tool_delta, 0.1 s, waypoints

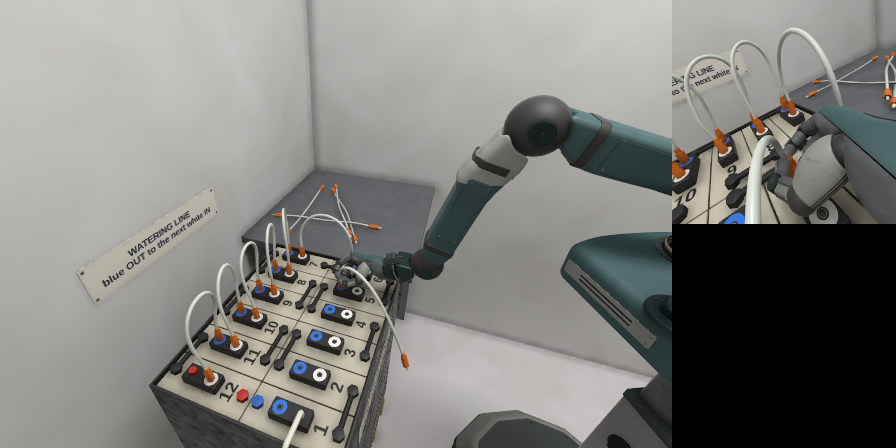R -6 573 615, -81 49 -33, -38 -1 92, 0, tips 19 39 103, 19 55 105, 6 45 63. Base. Camera 1479, 0 54 84, 100 1 0

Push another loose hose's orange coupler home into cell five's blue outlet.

R482496512499499501500t503523486i505477485m500499501 B500500499
